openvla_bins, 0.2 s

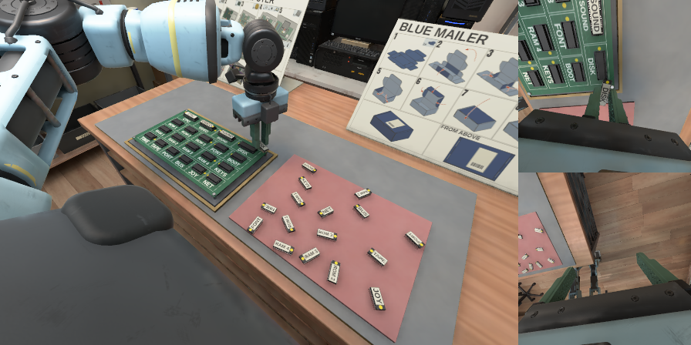R 440 117 61, 0 69 73, 77 46 -44, 110. L 3 -77 538, 0 69 72, 84 -39 38, 15. Base. Head 39 46. Camera 409, 0 -69 -73

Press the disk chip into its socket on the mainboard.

128 128 128 128 128 128 255 110 124 140 128 99 98 19 128 128 128 128 128
